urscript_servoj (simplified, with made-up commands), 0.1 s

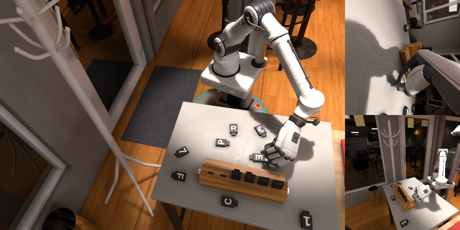R joints -60 31 94 -83 67 38, 538 433 869, 31 -56 -77, 88 47 1, 15, tips 21 41 176, 22 92 177, 9 62 99, -14 58 89, -30 57 80. Torso joints 408. Base. Camera 1116 496 1900, -44 -42 -79, -56 82 -13
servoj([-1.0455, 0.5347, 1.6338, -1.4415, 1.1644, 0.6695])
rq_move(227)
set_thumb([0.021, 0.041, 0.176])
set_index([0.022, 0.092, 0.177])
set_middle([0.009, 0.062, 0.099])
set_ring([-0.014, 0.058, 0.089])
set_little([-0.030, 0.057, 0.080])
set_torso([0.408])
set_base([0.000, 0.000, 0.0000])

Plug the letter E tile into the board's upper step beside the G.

servoj([-1.0449, 0.5218, 1.6331, -1.4328, 1.1708, 0.6507])
rq_move(254)
set_thumb([0.024, 0.061, 0.169])
set_index([0.025, 0.072, 0.171])
set_middle([0.009, 0.062, 0.095])
set_ring([-0.014, 0.059, 0.085])
set_little([-0.029, 0.058, 0.077])
set_base([0.000, 0.000, 0.0001])
